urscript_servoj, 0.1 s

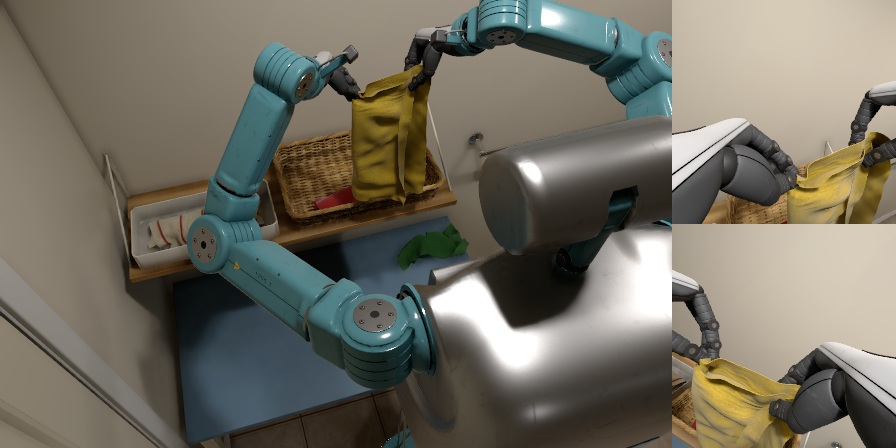R joints 109 18 -73 93 76 -86 84, 466 23 807, 1 35 -94, 100 0 1, 0, tips 16 43 122, 23 55 126, 6 53 124. L joints 75 37 -30 108 73 -94 68, 469 136 809, 0 -62 -79, -100 0 0, 0, tips 16 -47 122, 22 -55 126, 6 -51 124. Torso joints 651. Base. Camera -244 346 1386, 60 -14 -79, -27 -96 -3
servoj([1.8981, 0.3112, -1.2672, 1.6282, 1.3264, -1.5063, 1.4583]) # right
rq_move(255) # right
set_thumb([0.016, 0.043, 0.122]) # right
set_index([0.023, 0.055, 0.126]) # right
set_middle([0.006, 0.053, 0.124]) # right
servoj([1.3158, 0.6535, -0.5246, 1.8793, 1.2805, -1.6339, 1.1942]) # left
rq_move(255) # left
set_thumb([0.016, -0.047, 0.122]) # left
set_index([0.022, -0.055, 0.126]) # left
set_middle([0.006, -0.051, 0.124]) # left
set_torso([0.651])
set_base([0.000, 0.000, 0.0000])

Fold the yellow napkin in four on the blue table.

servoj([1.8983, 0.3105, -1.2662, 1.6223, 1.3300, -1.5078, 1.4523]) # right
set_thumb([0.020, 0.075, 0.104]) # right
set_index([0.019, 0.028, 0.112]) # right
set_middle([0.005, 0.042, 0.118]) # right
servoj([1.3155, 0.6536, -0.5240, 1.8787, 1.2823, -1.6343, 1.1929]) # left
set_thumb([0.020, -0.075, 0.105]) # left
set_index([0.019, -0.030, 0.112]) # left
set_middle([0.005, -0.042, 0.118]) # left
